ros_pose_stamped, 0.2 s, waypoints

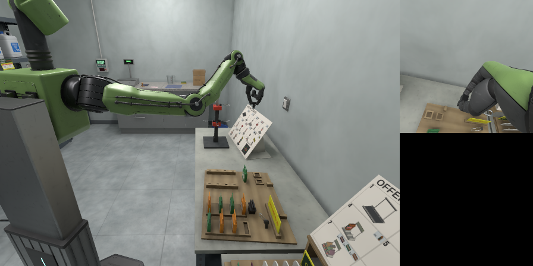R 479 -692 1318, 13 -3 -99, -7 -100 2, 4, tips 15 33 124, 15 61 125, 6 44 63, -10 42 56. Base. Camera -488 -669 1579, 88 22 -42, 25 -97 1
pose: {position: {x: 0.4788, y: -0.6921, z: 1.3178}, orientation: {x: 0.997, y: -0.034, z: 0.064, w: 0.013}}
gripper: {position: 0.0040}
thumb: {thumb_x: 0.0152, thumb_y: 0.0334, thumb_z: 0.1242}
index: {index_x: 0.0154, index_y: 0.0609, index_z: 0.1254}
middle: {middle_x: 0.0064, middle_y: 0.0438, middle_z: 0.0629}
ring: {ring_x: -0.0098, ring_y: 0.0423, ring_z: 0.0560}
base: {forward: 0.0000, left: 0.0000, turn_left: 0.000}

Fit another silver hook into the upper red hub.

pose: {position: {x: 0.4728, y: -0.6933, z: 1.3198}, orientation: {x: 0.997, y: -0.034, z: 0.066, w: 0.012}}
gripper: {position: 0.0000}
thumb: {thumb_x: 0.0160, thumb_y: 0.0486, thumb_z: 0.1194}
index: {index_x: 0.0174, index_y: 0.0477, index_z: 0.1210}
middle: {middle_x: 0.0063, middle_y: 0.0439, middle_z: 0.0628}
ring: {ring_x: -0.0098, ring_y: 0.0419, ring_z: 0.0567}
base: {forward: 0.0087, left: 0.0001, turn_left: 0.014}
